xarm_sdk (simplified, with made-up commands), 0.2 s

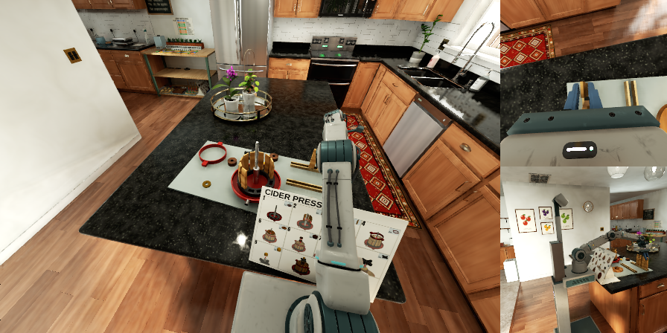R 745 -175 138, -6 -51 -86, -99 12 -1, 16. Base. Head 11 44. Camera 4 166 713, 71 14 -70, 19 -98 0
arm.set_servo_cartesian([744.6, -174.8, 137.8, -179.7, -31.1, -96.9])
arm.set_gripper_position(125)
base.move(0.0, 0.0, 0.0)
head.move(11.0, 44.0)

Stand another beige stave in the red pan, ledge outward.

arm.set_servo_cartesian([744.5, -174.8, 137.9, -179.6, -31.1, -96.9])
arm.set_gripper_position(0)
base.move(0.1, 0.0, 0.0)
